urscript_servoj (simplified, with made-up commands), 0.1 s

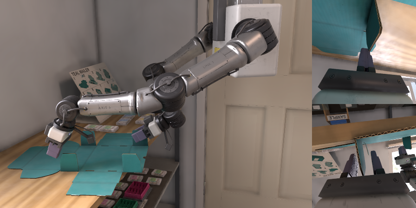R joints 61 -4 -111 88 5 -101 117, 470 97 49, 87 -17 -47, 19 98 0, 36. L joints 60 16 -44 37 46 -61 -1, 763 271 72, 42 -8 -91, 19 98 0, 0. Torso joints 375. Base. Camera 518 1241 483, -11 -96 -26, -99 12 -2
right: servoj([1.0647, -0.0704, -1.9420, 1.5394, 0.0806, -1.7679, 2.0394])
right: rq_move(157)
left: servoj([1.0552, 0.2861, -0.7738, 0.6421, 0.7944, -1.0674, -0.0202])
left: rq_move(255)
set_torso([0.375])
set_base([0.000, 0.000, 0.0000])

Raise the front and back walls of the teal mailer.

right: servoj([1.0535, -0.0721, -1.9456, 1.5040, 0.0705, -1.7360, 2.0409])
left: servoj([1.0575, 0.2466, -0.7665, 0.5296, 0.7995, -0.9948, -0.0742])
set_base([0.000, 0.000, -0.0001])
